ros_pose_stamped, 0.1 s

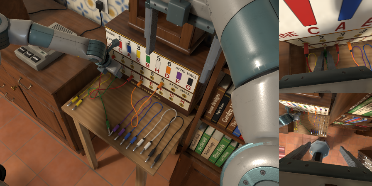R 529 -60 550, 0 0 -100, 6 -100 0, 128. L 719 320 71, 45 2 -89, 5 -100 0, 11. Base. Camera 183 -230 917, 48 37 -79, 64 -77 3
right_pose: {position: {x: 0.5291, y: -0.0600, z: 0.5497}, orientation: {x: 1.000, y: 0.028, z: 0.000, w: 0.002}}
right_gripper: {position: 0.1280}
left_pose: {position: {x: 0.7189, y: 0.3204, z: 0.0715}, orientation: {x: -0.973, y: -0.026, z: -0.231, w: 0.005}}
left_gripper: {position: 0.0115}
base: {forward: 0.0000, left: 0.0000, turn_left: 0.000}

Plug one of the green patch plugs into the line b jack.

right_pose: {position: {x: 0.5288, y: -0.0601, z: 0.5498}, orientation: {x: 1.000, y: 0.028, z: 0.000, w: 0.002}}
left_pose: {position: {x: 0.7390, y: 0.3212, z: 0.0723}, orientation: {x: -0.972, y: -0.026, z: -0.234, w: 0.005}}
left_gripper: {position: 0.0005}
base: {forward: -0.0002, left: 0.0000, turn_left: 0.001}
